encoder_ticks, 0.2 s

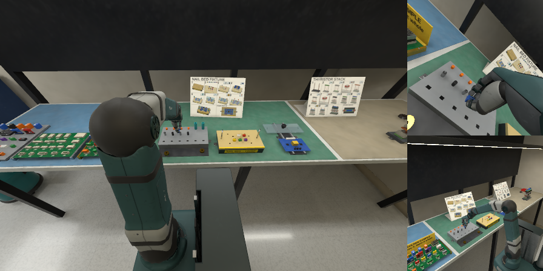R joints 90 9 115 19 0, 72 -519 132, 0 0 -100, -1 -100 0, 8, tips 15 34 124, 21 57 126, 4 58 125. Torso joints 609. Base. Head -92 43. Camera -62 91 648, -2 -73 -68, -100 3 0
3076,2147,3354,2267,2048,8,15,34,124,21,57,126,4,58,125,609,0,0,2048,1005,2538

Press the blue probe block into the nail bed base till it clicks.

3074,2145,3301,2324,2050,0,17,54,116,20,43,120,4,53,122,609,0,0,2048,1005,2538
